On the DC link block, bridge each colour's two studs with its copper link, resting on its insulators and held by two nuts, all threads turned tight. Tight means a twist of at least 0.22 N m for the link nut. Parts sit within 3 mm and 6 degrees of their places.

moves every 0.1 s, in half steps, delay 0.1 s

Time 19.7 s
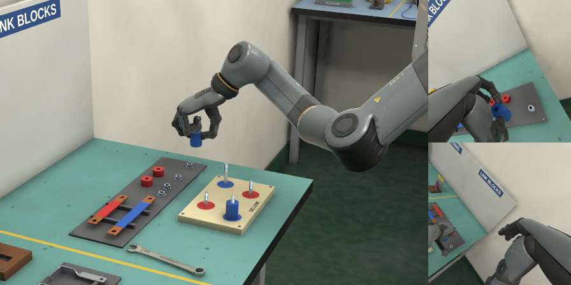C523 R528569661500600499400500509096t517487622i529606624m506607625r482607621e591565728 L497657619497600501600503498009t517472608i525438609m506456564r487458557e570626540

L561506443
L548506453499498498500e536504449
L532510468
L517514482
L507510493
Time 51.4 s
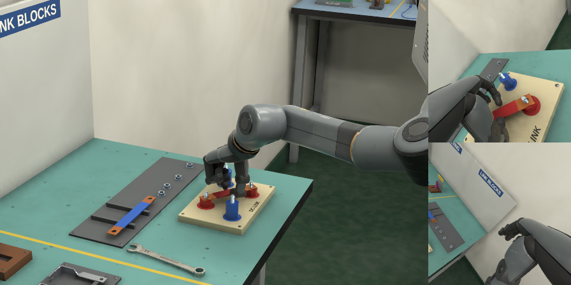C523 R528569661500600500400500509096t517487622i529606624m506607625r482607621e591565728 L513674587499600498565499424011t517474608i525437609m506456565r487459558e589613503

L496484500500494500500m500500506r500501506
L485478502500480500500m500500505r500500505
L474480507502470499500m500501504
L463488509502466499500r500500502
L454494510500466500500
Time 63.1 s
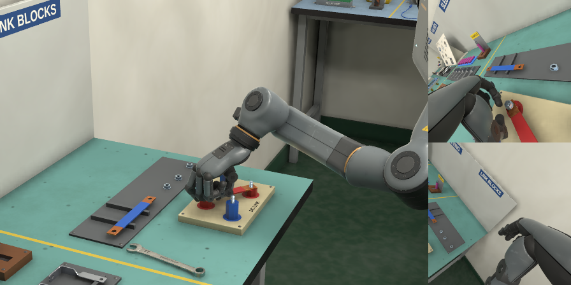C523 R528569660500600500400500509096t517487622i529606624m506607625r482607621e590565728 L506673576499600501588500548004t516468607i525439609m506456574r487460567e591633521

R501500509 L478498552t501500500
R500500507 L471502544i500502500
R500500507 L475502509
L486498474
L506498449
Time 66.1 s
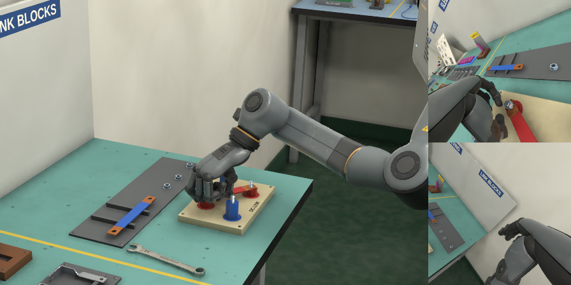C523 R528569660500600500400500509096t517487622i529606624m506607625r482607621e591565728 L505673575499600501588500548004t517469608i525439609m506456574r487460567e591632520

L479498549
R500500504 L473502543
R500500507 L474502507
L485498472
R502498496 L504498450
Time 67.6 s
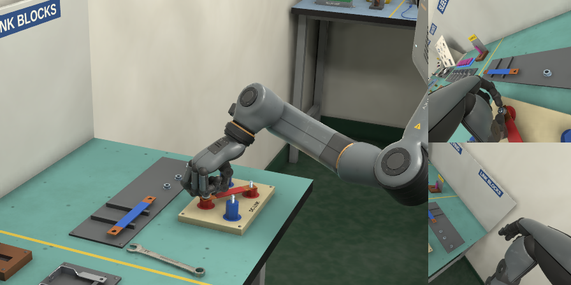C523 R529569661500600500400500509096t517487622i529606624m506607625r482607621e591565728 L503672578499600501588500548005t517469607i525439609m506456574r487460567e588633524

L514504508
L499500539
L479500549
L470502543i500504498
R500502507 L475500509500502500500
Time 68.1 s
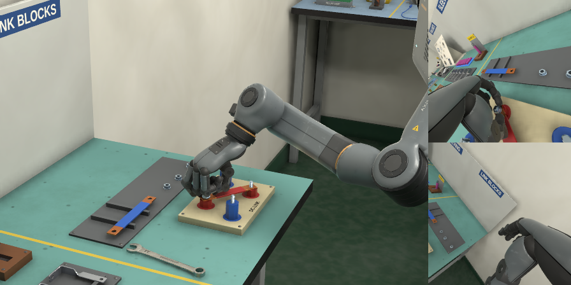C523 R528569661500600500400500509096t517487622i529606624m506607625r482607621e591565728 L501673583499600501588500548005t517469607i525438609m506456574r487460567e586634528

L486498474
L506500449e517490463
L520500449
R500498496 L516498473
R498498494 L505496508t495496499
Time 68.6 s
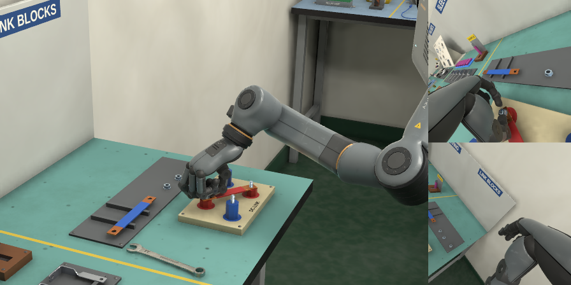C523 R529569662500600499400500509096t517487622i529606624m506607625r482607621e591565728 L502672576499600501588500547007t519471608i525439609m506456574r487460567e588632523

L500498522t499498500
L499500513
R502500506 L499498506t501500500
L501498502
hold
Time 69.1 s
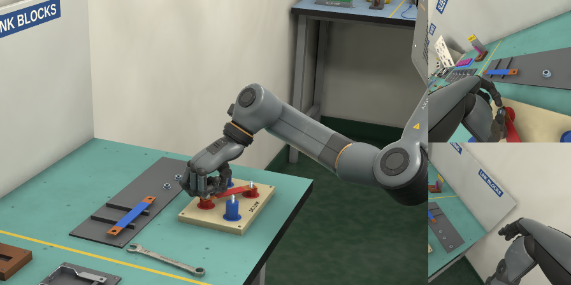C523 R528569661500600499400500509096t517487622i529606624m506607625r482607621e591565728 L502672579499600501588500547004t517468608i525439609m506456574r487460567e588633524

R501500497
L506502491
L520504475
L522504486
L509502522
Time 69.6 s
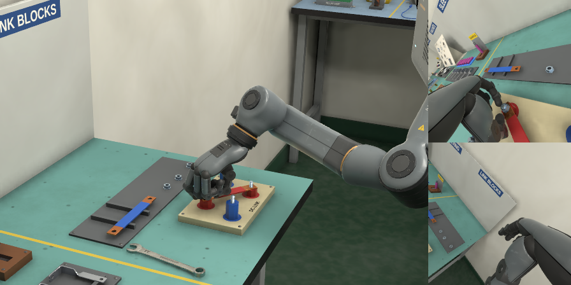C523 R528569661500600499400500509096t517487622i529606624m506607625r482607621e591565728 L505673576499600501588500547004t518469608i525439609m506456574r487460567e590633522

L487500544
L473502550i500502500
L471504528i500504499
L477500491
R503498498 L496498460e506488472
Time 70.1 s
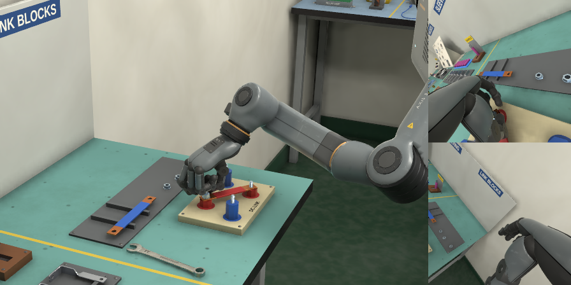C523 R528570662500600499400500509096t517487622i529606623m506607625r482607621e591565728 L500673583499600501588500547005t518469608i525439609m506456574r487460567e586634528

L516498443500500500500
L525500451
R498500494 L529502472t496496499
L522502512
L506500543t500499500
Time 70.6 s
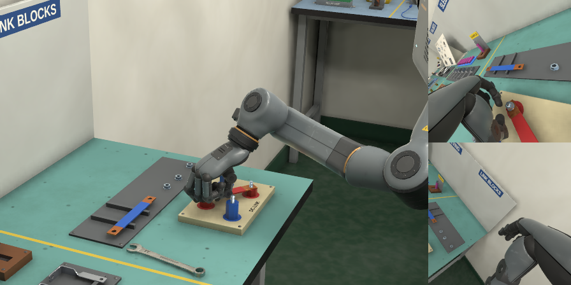C523 R528569660500600500400500509096t517487622i529606624m506607625r482607621e590565728 L505673575499600501588500547005t517469608i525439609m506456574r487460567e591633521

R500500507 L488500555
L472500553
R499502510 L477500531
L495494489t500501500
R503498498 L507494470
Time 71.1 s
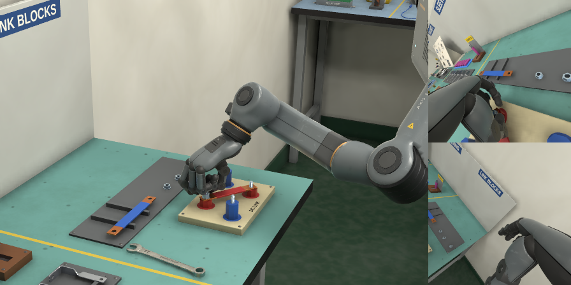C523 R528570662500600499400500509096t517487622i529606624m506607625r482607621e591565728 L501672582500600500588500547004t517468608i525439609m506456574r487460567e586633526

R502496489 L506498472
hold
R497502499 L499500498
hold
R500500504 L499498503500516500500e501488483
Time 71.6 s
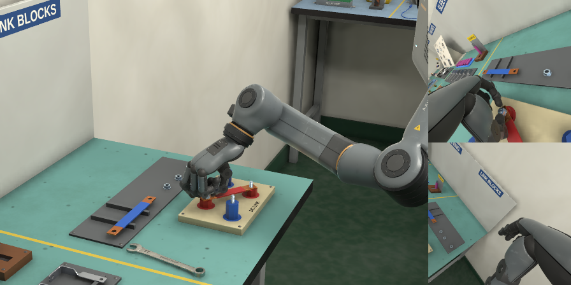C523 R528569661500600500400500509096t517487622i529606624m506607625r482607621e591565728 L502672579499600501588500547005t517469608i525439609m506456574r487460567e588633524

L500498500500544500500
L499500498500564500500
R502500496 L497500499501570502500
L498500501501556502500
L498498501500528500500
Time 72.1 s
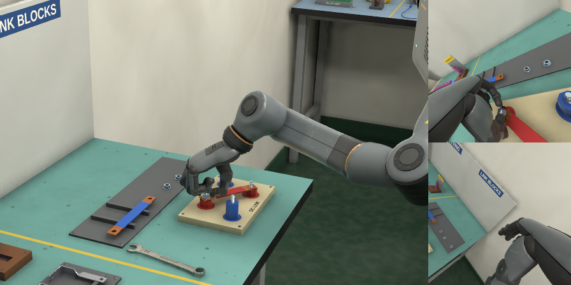C523 R529569661500600500400500509096t517487622i529606623m506607625r482607621e591565728 L502672579499600500600501499005t517469608i525439609m506456574r487460567e591626513

Le496490490
L500498500
hold
hold
Lt500495500i500505500
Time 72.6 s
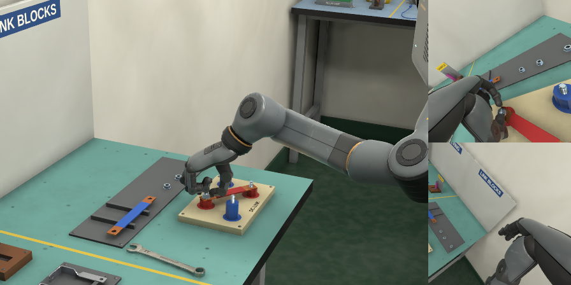C523 R528569661500600500400500509096t517487622i529606624m506607625r482607621e591565728 L502672579499600500600501495005t517469608i525439609m506456574r487460567e590624512

hold
Li500505500
Lt500501500i500501500
L500502500t501497498i500504498m500500499r500500499
Lt501496498m500500498r500500498
L500502500500508500500i500504498
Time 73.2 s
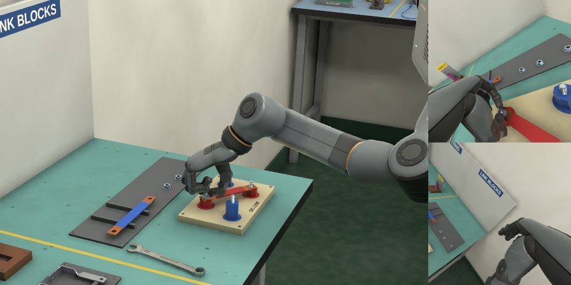C523 R528569661500600500400500509096t517487622i529606623m506607625r482607621e591565728 L502672579499600500600501496001t517467608i525443609m506456574r487460566e590624512

L500502500500520500500m500500498r500500498
L500504500500530500500
L500504500502534499500
L500504500502534499500
L500504500500534500500
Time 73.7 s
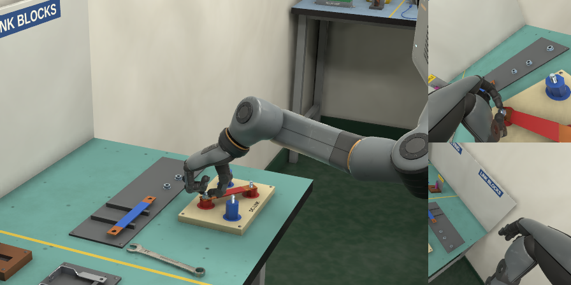C523 R529569661500600500400500509096t517487622i529606623m506607625r482607621e591565728 L502672579500600501596500473000t517466608i525443609m506456572r487460564e590621508

L500504500500534500500
L500504500500534500500
L500504500500534500500
L500504500500534500500
L500504500500534500500
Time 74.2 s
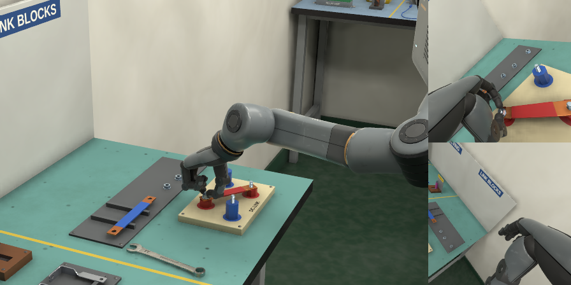C523 R529569661500600500400500509096t517487622i529606624m506607625r482607621e591565728 L501672580500600501583501444000t517466608i525443609m506456572r487460564e588614505

L500504500500534500500
L500502500500534500500
L500504500500534500500
L500504500500534500500
L500504500499534498500
